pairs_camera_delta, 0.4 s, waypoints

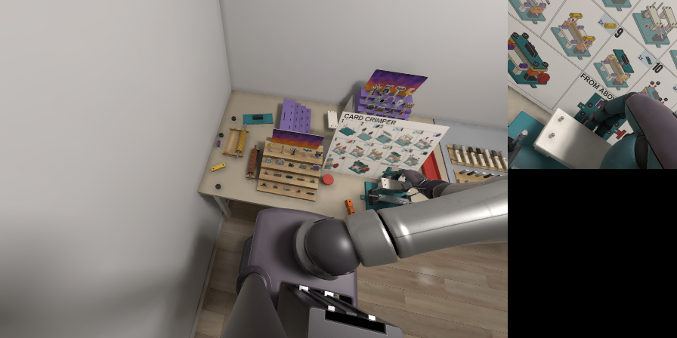R 636 70 848, 0 43 90, 19 -88 43, 45, tips 15 17 124, 24 77 125, 6 77 126, -10 43 56, -22 42 51. Base. Camera 882, 0 -43 -90

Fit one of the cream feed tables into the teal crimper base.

position x=+0 y=+5 z=+9 grip=-14 thumb thumb_x=+1 thumb_y=+16 thumb_z=-3 index index_x=-1 index_y=-7 index_z=-1 middle middle_x=-1 middle_y=-8 middle_z=-2 ring ring_x=+0 ring_y=-1 ring_z=+1 little little_x=+1 little_y=-1 little_z=+1 | base forward=+0 left=+0 turn_left=+0.0
